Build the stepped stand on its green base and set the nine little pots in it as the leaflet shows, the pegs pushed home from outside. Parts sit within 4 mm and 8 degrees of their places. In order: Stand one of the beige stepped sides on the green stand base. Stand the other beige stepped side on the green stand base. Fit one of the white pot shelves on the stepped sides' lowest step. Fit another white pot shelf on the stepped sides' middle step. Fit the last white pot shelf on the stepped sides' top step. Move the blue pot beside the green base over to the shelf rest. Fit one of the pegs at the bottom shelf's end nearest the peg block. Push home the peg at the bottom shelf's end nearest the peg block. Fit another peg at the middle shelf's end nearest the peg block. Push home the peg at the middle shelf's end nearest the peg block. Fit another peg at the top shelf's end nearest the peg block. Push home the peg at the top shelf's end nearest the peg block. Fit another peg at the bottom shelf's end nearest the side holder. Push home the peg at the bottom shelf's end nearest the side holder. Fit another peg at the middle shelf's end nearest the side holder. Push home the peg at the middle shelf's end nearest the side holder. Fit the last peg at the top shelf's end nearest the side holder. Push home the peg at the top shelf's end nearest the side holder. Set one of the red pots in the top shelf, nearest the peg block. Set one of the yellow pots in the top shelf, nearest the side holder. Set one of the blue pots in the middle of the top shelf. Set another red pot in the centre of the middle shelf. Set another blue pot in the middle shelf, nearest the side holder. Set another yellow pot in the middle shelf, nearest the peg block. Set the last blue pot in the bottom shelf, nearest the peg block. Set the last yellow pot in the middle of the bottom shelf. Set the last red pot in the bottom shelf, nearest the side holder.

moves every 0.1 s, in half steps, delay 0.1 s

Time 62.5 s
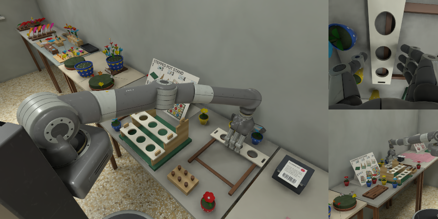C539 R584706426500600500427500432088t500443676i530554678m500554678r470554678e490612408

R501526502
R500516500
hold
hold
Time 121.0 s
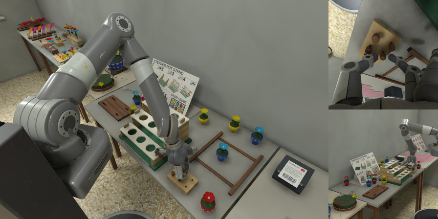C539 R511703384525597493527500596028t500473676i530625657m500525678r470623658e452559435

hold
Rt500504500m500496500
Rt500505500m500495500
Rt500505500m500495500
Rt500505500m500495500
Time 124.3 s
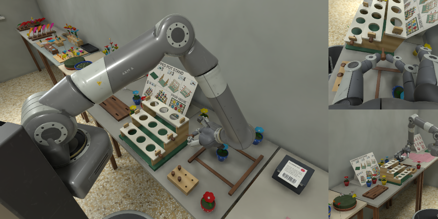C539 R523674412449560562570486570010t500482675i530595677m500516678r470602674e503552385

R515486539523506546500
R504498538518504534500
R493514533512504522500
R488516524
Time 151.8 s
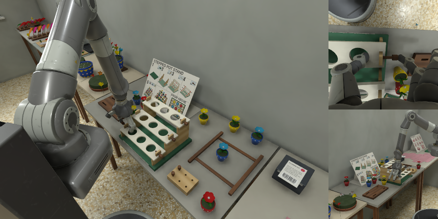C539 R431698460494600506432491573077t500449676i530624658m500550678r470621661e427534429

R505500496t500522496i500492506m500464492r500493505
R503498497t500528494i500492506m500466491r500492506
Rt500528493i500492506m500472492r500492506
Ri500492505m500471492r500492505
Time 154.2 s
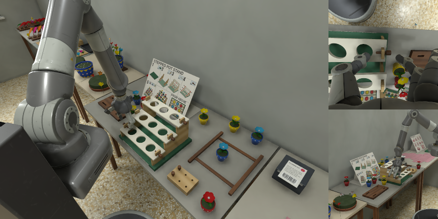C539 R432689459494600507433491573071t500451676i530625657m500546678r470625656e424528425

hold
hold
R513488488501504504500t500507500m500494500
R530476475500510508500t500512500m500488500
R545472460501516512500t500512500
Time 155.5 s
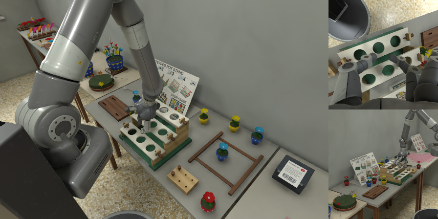C539 R461675432468594512470478593032t500470676i530624657m500526677r470621660e461517402

R578474431492526525500t500514496i500496503m500478493r500499500
R578474431490526525500t500503499i500500499m500496499r500503497e549518474
R576476431489524526500t500498501i500502498m500507502
R576480431487524527500r500509492
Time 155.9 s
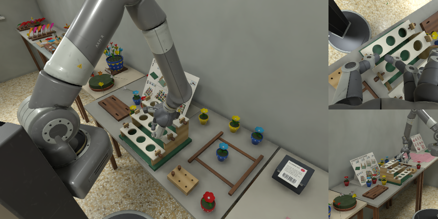C539 R478669416453587516494479598009t500479673i530621660m500512674r470617663e472518394

R578486431487524527500
R576500431487522527500m500503501r500505496
R573518434486520525500r500504496
R560550448487516520500r500502498
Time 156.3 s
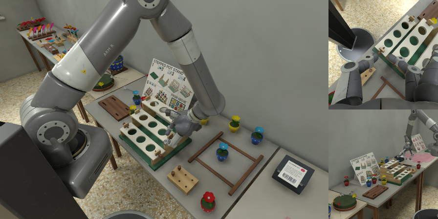C539 R495665400440578518516489598026t500474675i530625657m500524677r470623659e486527387

R542580463492512515500e564600499
R523598479494508508500
R511602489497504503500
R505586495
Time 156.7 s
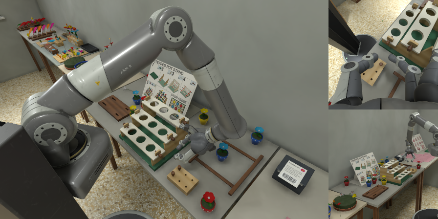C539 R505681391432571519526499596027t500474675i530625657m500525678r470625656e500548385

R502564499499500498500
R501534502
hold
hold
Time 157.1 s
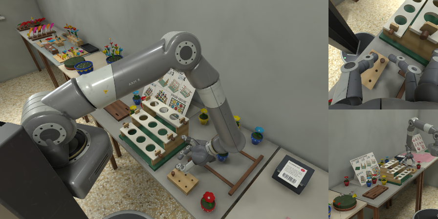C539 R506695391431570519527500596027t500474675i530625657m500525678r470625656e505560385

hold
R500500500500500500500
hold
hold
R499520498
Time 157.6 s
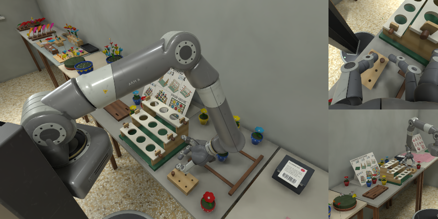C539 R506695391432571519527500596027t500474675i530625657m500525678r470625656e505560385

R501540498
R502542499
R502532499
R500518500
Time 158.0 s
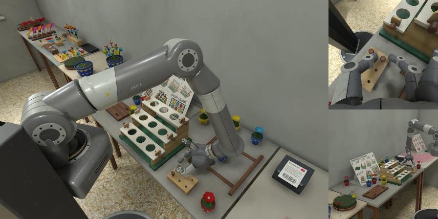C539 R506702390432570519527500596027t500474675i530625657m500525678r470625656e507566385

hold
hold
hold
Rt500504500m500496500
hold
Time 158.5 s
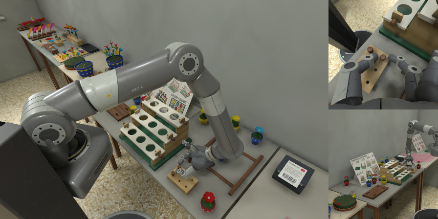C539 R506704390432571519527500596027t500474675i530625657m500525678r470625656e507568384

Rt500504500m500495500
Rt500504500m500495500
Rt500504500m500496500
Rt500504500m500495500
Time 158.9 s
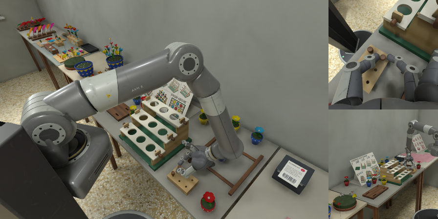C539 R506704390432571519527500596017t500479675i530625657m500519678r470625656e507568384

Rt500504500m500495500
Rt500501500m500497499r500499501
Rt500506497i500495504m500489495r500495505
Rt500511495i500493506m500482491r500493506
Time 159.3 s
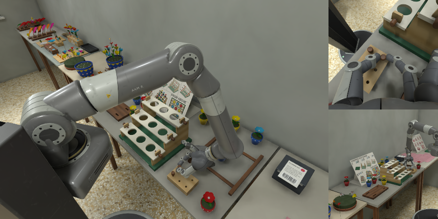C539 R506704390432571519527500596013t500481676i530625657m500517678r470625657e507568384

R500498500t500513494i500493506m500480490r500493506
R500494500t500513495i500492506m500480491r500492506
R500486500i500492506r500492506
R500474500i500492506r500492506e493480506
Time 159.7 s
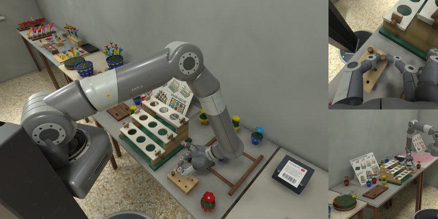C539 R506703390432571519527500596010t500482675i530616664m500515677r470616664e507567384

R498460501i500492505r500492505e490468507
R498448501i500492505r500492505e487456504
R498428501i500492505r500493504
R495408505498500499500i500492505r500492504
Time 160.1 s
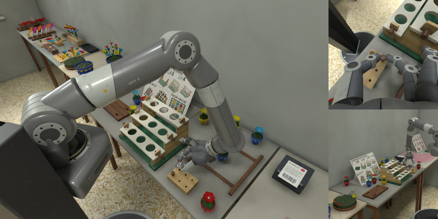C539 R506693390432571519527500596010t500482675i530606671m500515677r470606671e505560385

R490398515495500495500
R482396524492502494500i500496502r500494503
R476400534489502491500r500494503e426404525
R468406542488502487500e411406531
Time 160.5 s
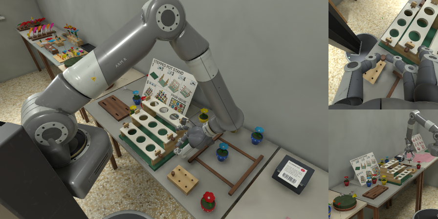C539 R503671394436575517528503596010t500482675i530599675m500515677r470599675e495539387

R458424557485504483500i500499500
R448450568480504479500
R442470576477506475500i500498501
R441484579478506473500i500497501e401450525
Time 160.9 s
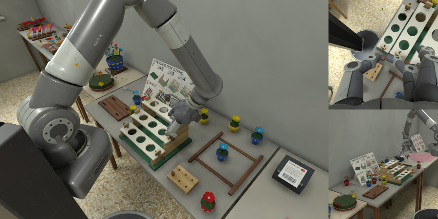C539 R494656407449586508533511594010t500482675i530598675m500515677r470595676e473519395

R441492579477506471500e419456506
R441494579477508471500e430466501
R441494579479508470500e435476506
R441494581481508470500e438486515
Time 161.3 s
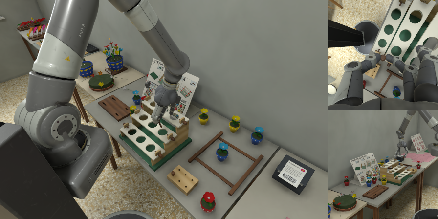C539 R481655425470595494541519589010t500482675i530595676m500515677r470595676e453510398

R440496581481508470500e442496524
R441498579481508470500e446504530
R442498576483508469500e440514539
R442498576483508469500e425524550
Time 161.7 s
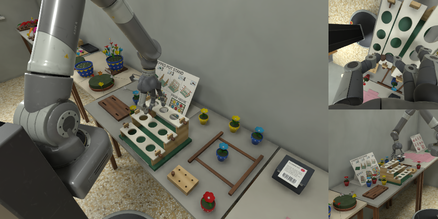C539 R468654442492598481551521584010t500482675i530595676m500515677r470595676e440509403

R440500577483508469500e417536558
R441500579485508467500
R441504579485508467500
R441508579485508467500
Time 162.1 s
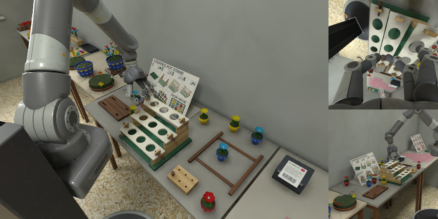C539 R456653459513594468561518578010t500482675i530595676m500515677r470595676e423516415

R442518576487506466500
R444532574487506468500
R447546571488506470500
R454562565488504472500e462628556
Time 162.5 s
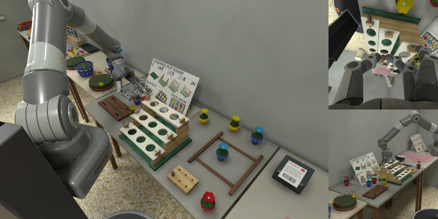C539 R443658476533584457568510572010t500482675i530595676m500515677r470595676e405535429

R460574557491504475500e485632550
R469578544494502479500e490628538
R476572532496502485500
R485558521497502490500
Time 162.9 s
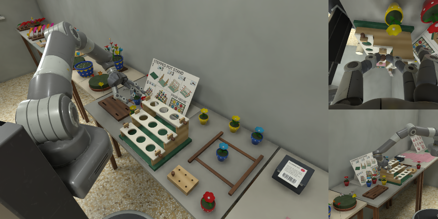C539 R435674488547573450572502570010t500482675i530595676m500515677r470595676e399564440

R498544509498500494500
R512534492
R516526483
R509512489501500502500
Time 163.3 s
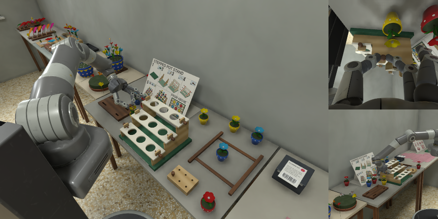C539 R435683488549570449572500569010t500482675i530595676m500515677r470595676e398579442

hold
hold
R502500499
hold
hold
